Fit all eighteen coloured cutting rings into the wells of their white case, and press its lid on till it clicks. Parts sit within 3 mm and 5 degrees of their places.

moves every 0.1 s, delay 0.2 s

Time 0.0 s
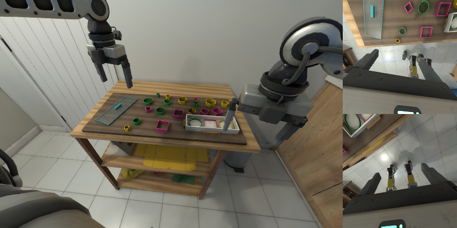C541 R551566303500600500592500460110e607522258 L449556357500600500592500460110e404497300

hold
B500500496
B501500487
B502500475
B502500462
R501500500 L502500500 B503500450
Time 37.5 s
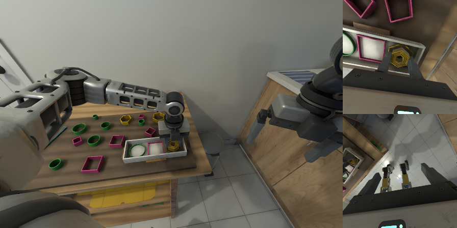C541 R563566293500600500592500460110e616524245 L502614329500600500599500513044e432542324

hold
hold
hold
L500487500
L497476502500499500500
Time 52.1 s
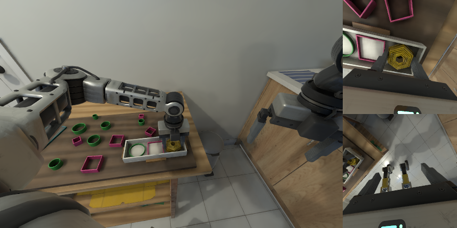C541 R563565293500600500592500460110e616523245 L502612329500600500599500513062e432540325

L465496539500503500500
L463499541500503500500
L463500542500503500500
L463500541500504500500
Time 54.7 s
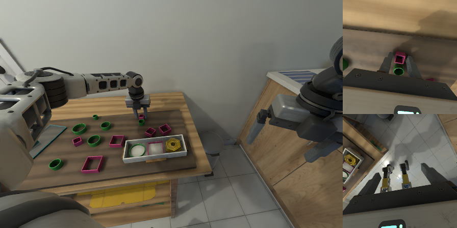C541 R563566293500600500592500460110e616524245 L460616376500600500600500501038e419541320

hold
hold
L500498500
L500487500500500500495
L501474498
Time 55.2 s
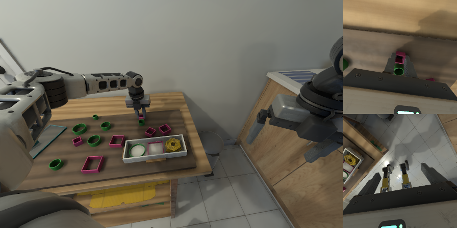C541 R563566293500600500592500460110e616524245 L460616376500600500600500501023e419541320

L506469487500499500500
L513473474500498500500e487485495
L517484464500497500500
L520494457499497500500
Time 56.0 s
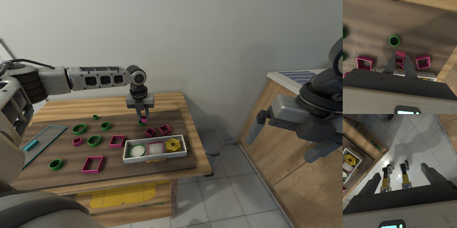C541 R563566293500600500592500460110e616524245 L469604357500600501600500505023e411535316

L521500456500497500500
L520500459500497500500e506499504
L516500467e508497505
L512500476499499500500
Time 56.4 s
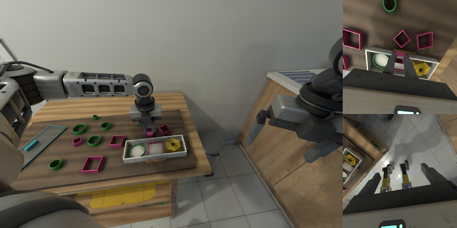C541 R563566293500600500592500460110e616524245 L478603338500600500599500511023e410536316

L506502487
L502505496
L500505500
L500504501
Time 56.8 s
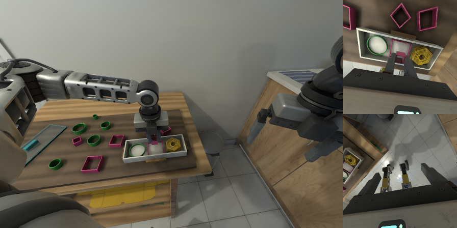C541 R563565293500600500592500460110e616524245 L483603327500600500599500513023e413535317

hold
L500501500
hold
hold
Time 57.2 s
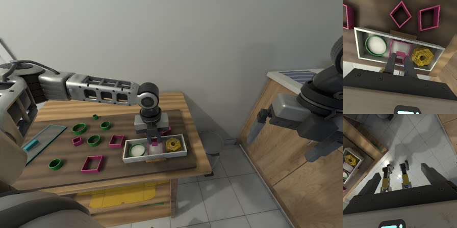C541 R563565293500600500592500460110e616524245 L483605327500600500599500513023e413536318

L500506500500499500500
L500513500
L500516499
L500515499
L501513500
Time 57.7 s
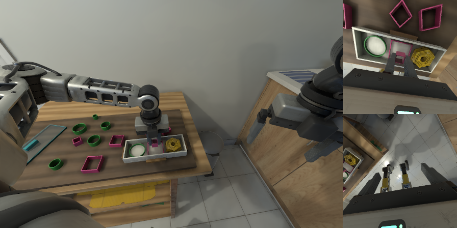C541 R563566293500600500592500460110e616524245 L483607327500600500599500513023e414537318

L500510500
L500507500
L500504500500500499510
L500502500500500500508
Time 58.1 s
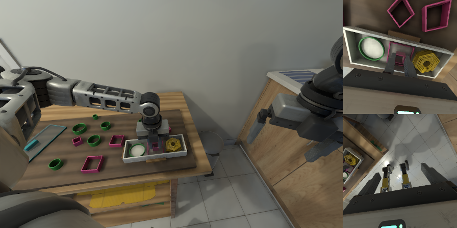C541 R563566293500600500592500460110e616524245 L483613326500600500599500513023e414539318

hold
hold
hold
hold
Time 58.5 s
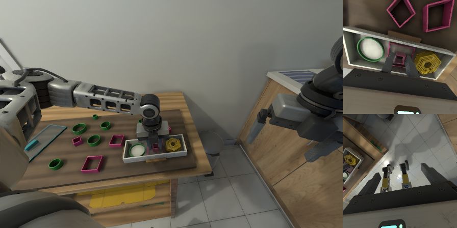C541 R563566293500600500592500460110e616524245 L483614326500600500599500513031e415540318

L500487500
L497476501
L479479503500497499500
L459490504500493500514
L447497505500491500500
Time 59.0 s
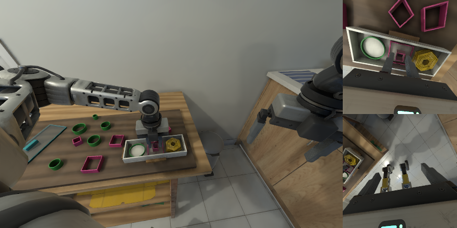C541 R563566293500600500592500460110e616524245 L483609327500600500599500514031e413538317

L445499506500490500500
L444500506500490500500
L444501506500490500500
L444501505500490501500
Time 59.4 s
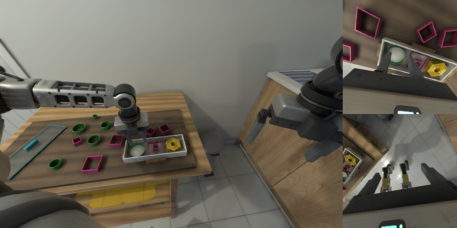C541 R563566293500600500592500460110e616524245 L463606329500600500597500525045e397536305

L444500505500490501500
L444500506500490500500
L444500506500490500500
L444500506500490501500
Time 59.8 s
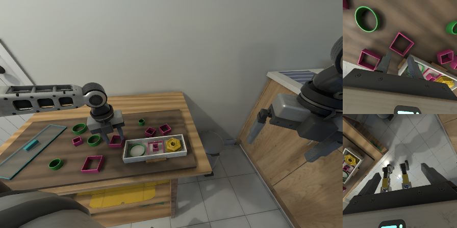C541 R563566293500600500592500460110e616524245 L439607331500600500592500539045e384533288

Re500499500 L445500506500490501500e491500474
L446501506500490500500
L448502505500491500500
L457503504500493501500
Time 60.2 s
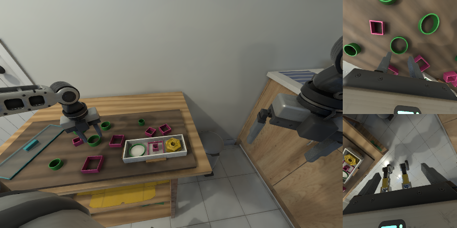C541 R563565293500600500592500460110e616523245 L415607334500600500585500553045e379532275

L470504504500495500500
L484506502500497500500
L495507500
L500505500
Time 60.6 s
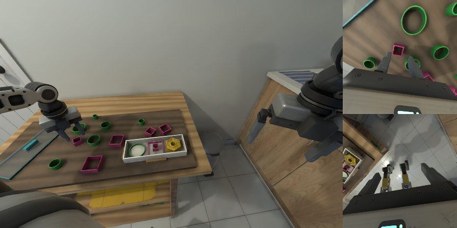C541 R563565293500600500592500460110e616523245 L397608336501600500579500561045e377531270

hold
hold
hold
L501504501
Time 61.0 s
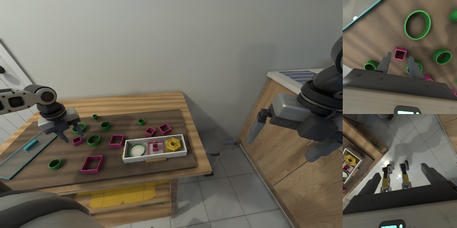C541 R563565293500600500592500460110e616523245 L395610336500600500578500562045e377531270

L501510501
L500514501
L500515500
L500510500
hold
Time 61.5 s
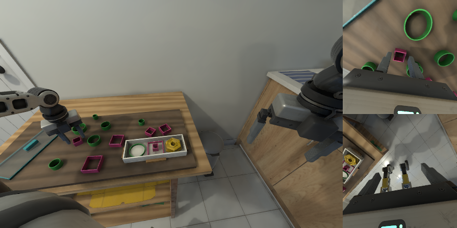C541 R563565293500600500592500460110e616523245 L396613336500600500578500562045e378531272

hold
L500499500500500500481
hold
L500500500
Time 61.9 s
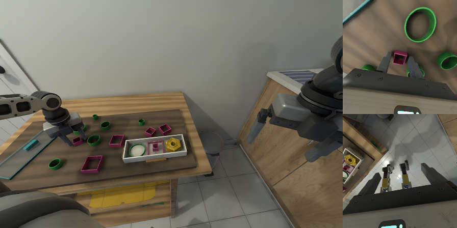C541 R563565293500600500592500460110e616523245 L396616336500600500578500562045e378531273

hold
L500498500500500500495
L500486500
L503474500500501500500
L515470498500503500500
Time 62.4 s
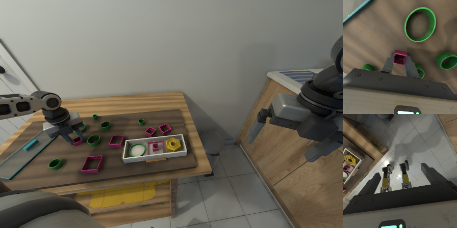C541 R563565293500600500592500460110e616523245 L396615336500600500578500562030e378531272

L529474497500506500500e498502498
L541484496500508500500e501503507
L548494495500509500500e504502514
L551500494499509500500e506502520
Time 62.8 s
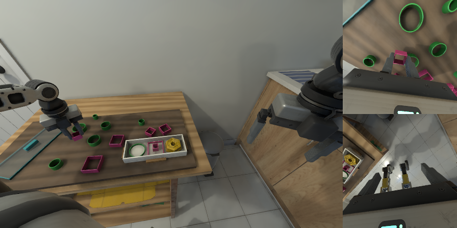C541 R563565293500600500592500460110e616523245 L402604335500600500581500559030e377531270

L551500495500509500500
L551500495500509500500
L551500494500509500500
L551500495500509499500
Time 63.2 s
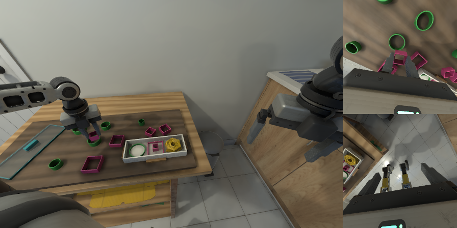C541 R563566293500600500592500460110e616523245 L423603333500600500588500547030e380532277

L551500495500509499500
L551500494500509500500
L551500494500508500500e526501538
L551500495500508500500
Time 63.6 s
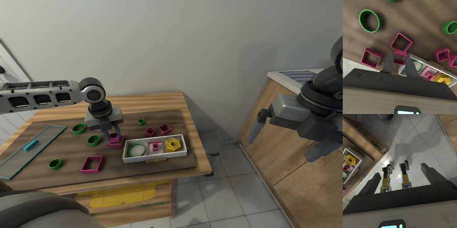C541 R563565293500600500592500460110e616523245 L445603331500600500594500535030e386533291

L550500496500509499500
L549500495499509499500
L546500495500508500500
L537500496500506500500
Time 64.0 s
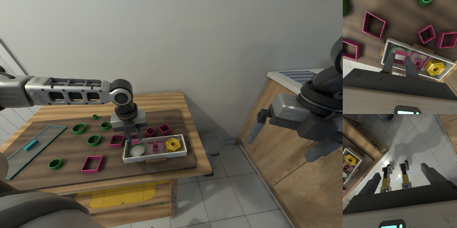C541 R563566293500600500592500460110e616523245 L466603329500600500597500523030e399535307

L526500497500504499500
L513502499500502499500
L504505500
L501505500
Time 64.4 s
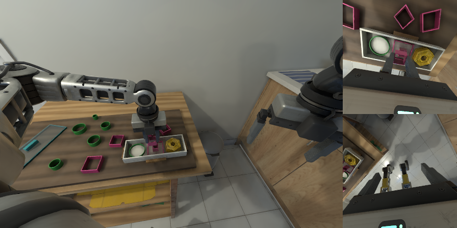C541 R563566293500600500592500460110e616523245 L482603327500600500599500514030e412536317

L500504500
hold
hold
hold
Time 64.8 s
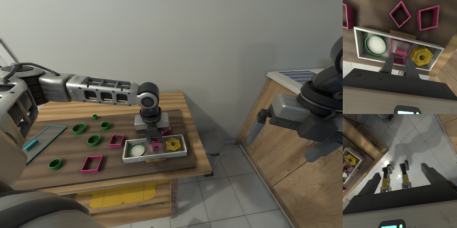C541 R563566293500600500592500460110e616523245 L484605327500600500599500513030e413537317

L500504500
L500508499
L499510499e503500501
L499510500
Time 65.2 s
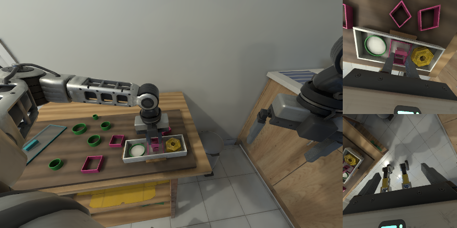C541 R563566293500600500592500460110e616523245 L483606327500600500599500513030e413537317

L500510501
L500511500
L500511500
L500510500
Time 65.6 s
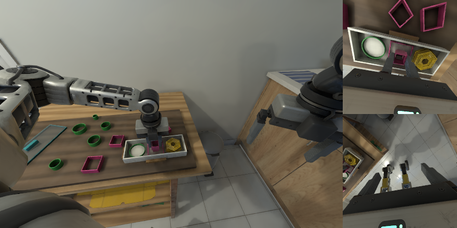C541 R563566293500600500592500460110e616523245 L483610327500600500599500513030e414538318

L500507500
L500504500500500500510
L500502500500500500508
hold
